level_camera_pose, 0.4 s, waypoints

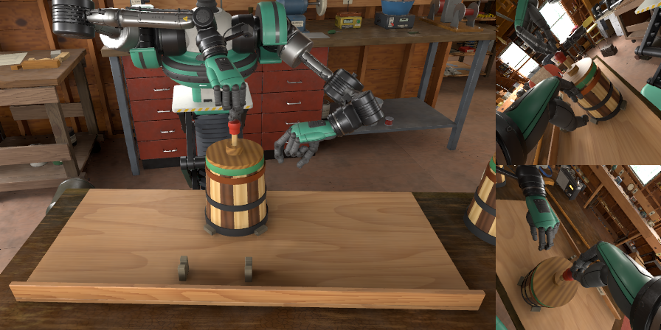R -37 359 830, 1 100 -1, 48 -1 -88, 0, tips 15 42 124, 23 50 125, 6 50 125, -10 40 65, -21 39 59. L 106 479 816, -34 94 1, 94 34 -4, 36, tips 15 -22 125, 23 -72 125, 6 -73 125, -10 -40 66, -21 -39 60. Base. Camera 1440, 0 52 86, 100 1 0
R491590458501600499548499412000t500500500i500500500m500500500r500500500l500500500 L526620454466594501594534496036t500500500i500500500m500500500r500500500l500500500 B500500500

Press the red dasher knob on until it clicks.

R491592458499600499548500412000t502517493i498492497m499492496r500500495l501501497 Lt499500500i500499500l501500500
